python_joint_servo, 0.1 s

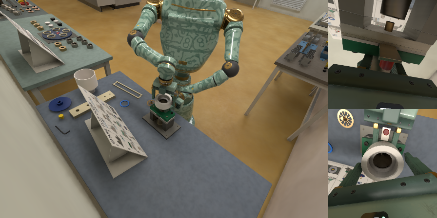R joints 80 8 -79 64 108 -111 -82, 545 -36 202, 0 0 -100, 13 99 -1, 106. L joints 66 12 -123 78 107 75 115, 542 -34 135, 86 -50 0, 50 86 0, 39. Torso joints 366. Base. Camera 1162 80 792, -68 -12 -73, -25 97 7
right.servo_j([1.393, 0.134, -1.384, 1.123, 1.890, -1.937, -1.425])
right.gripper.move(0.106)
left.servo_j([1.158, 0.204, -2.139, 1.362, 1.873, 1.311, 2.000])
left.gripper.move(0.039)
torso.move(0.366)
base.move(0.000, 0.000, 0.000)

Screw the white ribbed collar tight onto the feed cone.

right.servo_j([1.367, 0.140, -1.346, 1.142, 1.860, -1.952, -1.914])
left.servo_j([1.154, 0.202, -2.140, 1.356, 1.868, 1.313, 2.004])
left.gripper.move(0.030)
torso.move(0.368)
